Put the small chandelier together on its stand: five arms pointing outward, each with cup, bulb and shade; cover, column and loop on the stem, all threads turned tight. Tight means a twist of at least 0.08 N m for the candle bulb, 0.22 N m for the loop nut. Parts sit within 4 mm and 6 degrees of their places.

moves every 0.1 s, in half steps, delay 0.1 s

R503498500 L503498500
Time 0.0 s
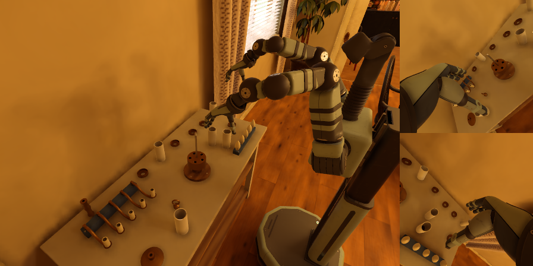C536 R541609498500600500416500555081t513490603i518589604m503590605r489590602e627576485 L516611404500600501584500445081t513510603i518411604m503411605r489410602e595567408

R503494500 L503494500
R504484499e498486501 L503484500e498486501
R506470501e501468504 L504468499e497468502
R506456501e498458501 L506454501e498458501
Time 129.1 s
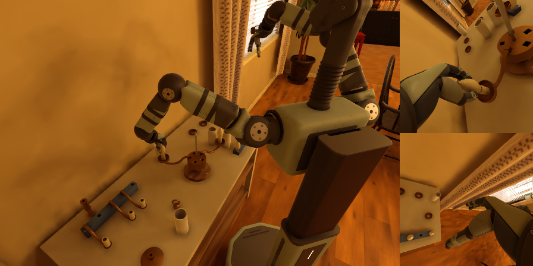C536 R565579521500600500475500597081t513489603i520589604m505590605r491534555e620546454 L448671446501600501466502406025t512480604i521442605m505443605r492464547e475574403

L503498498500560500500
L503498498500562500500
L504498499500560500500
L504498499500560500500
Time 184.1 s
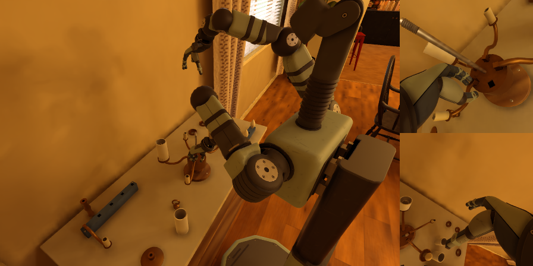C536 R489579465500600500430500571081t513489603i520589604m505590605r491534555e570546434 L492683439499600500596501472025t513479604i520443605m506442606r492466556e501581402

L503502498
hold
L502500499i500498501
L500494497
L500486497
L493478490500496500500
L482472479500492500500i500501499
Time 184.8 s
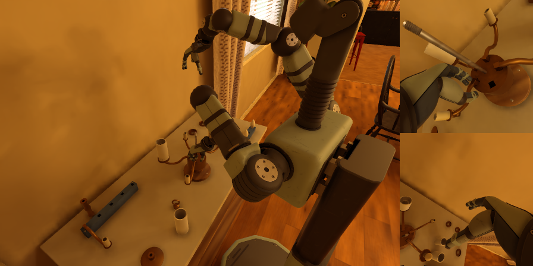C536 R489580465500600500430500571081t513489603i520589604m505590605r491534555e570546434 L492682439500600500596500472026t513479604i520441606m506442606r492466556e501580401

L465470464500486500500
L446472448500480500500
L428480434500472500500
L417490422500468500500
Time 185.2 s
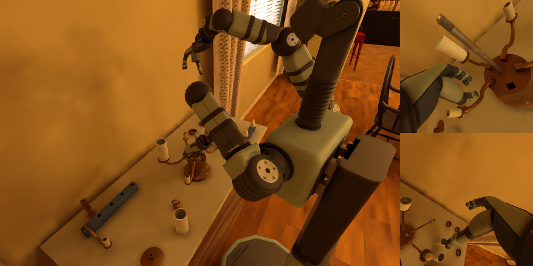C536 R489579465500600500430500571081t513489603i520589604m505590605r491534555e570546434 L484676432500600500598500482025t513479604i520442605m506442606r492466556e496575396

L412496416500466500500
L409498415500464500500
L408498414500464500500e443504440
L411500414498464501500e445510439
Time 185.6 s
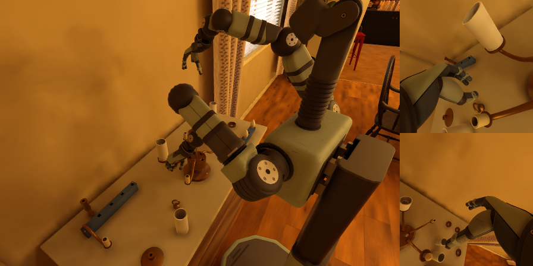C536 R489579465500600500430500571081t513489603i520589604m505590605r491534555e570546434 L465675415500600500600500507025t513479604i520442605m506442606r492466556e485572384

L410500413498464501500e453508440
L408498414498464501500e461508442
L411500417501466502500
L413506417501466502500
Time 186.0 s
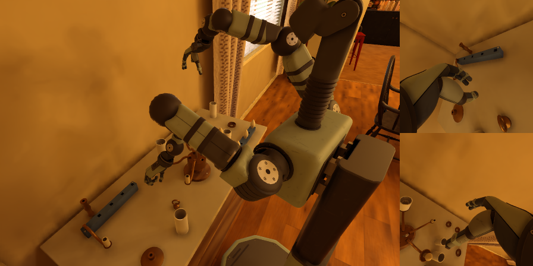C536 R489579465500600500430500571081t513489603i520589604m505590605r491534555e570546434 L445675397500600500594500533025t513479604i520442605m506442606r492466556e475574371

L415514419498464501500
L415524419498464501500
L417534422498464501500
L419542421500464500500
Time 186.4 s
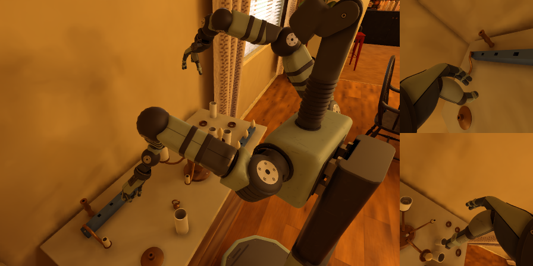C536 R489579464500600500430500571081t513489603i520589604m505590605r491534555e570546434 L426679379500600500583500556025t513479604i520442605m506442606r492466556e468579361

L420548423501466502500
L422550426500466503500
L429546431500468503500
L440536443501474502500
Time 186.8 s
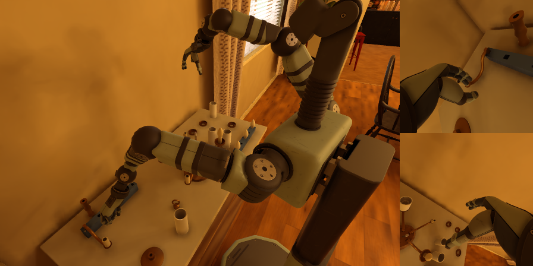C536 R489579464500600500430500571081t513489603i520589604m505590605r491534555e570546434 L408689363500600500565500576025t513479604i520442605m506442606r492466556e463592359

L455526456501480502500
L471516472498486501500
L485508484498492501500
hold
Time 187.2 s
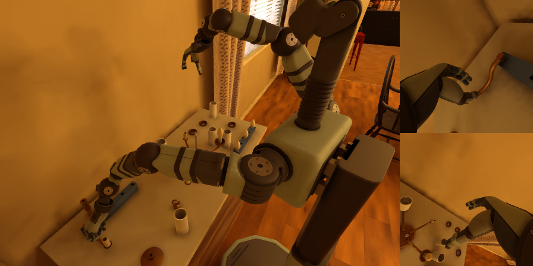C536 R488579464500600500430500571081t513489603i520589604m505590605r491534555e570546434 L397696353501600500552500585025t513479604i520442605m506442606r492466556e462606360

hold
hold
hold
hold
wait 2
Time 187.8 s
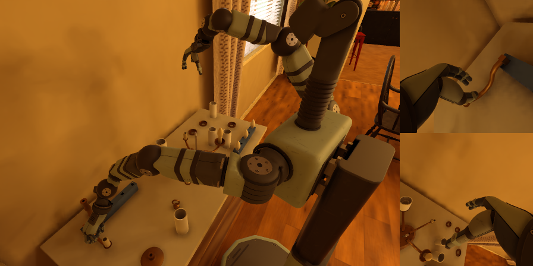C536 R489579465500600500430500571081t513489603i520589604m505590605r491534555e570546434 L396697352500600500551500586025t513479604i520442605m506442606r492466556e463608360

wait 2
L504510499501500502500
L503526498
L503548498
L503560500
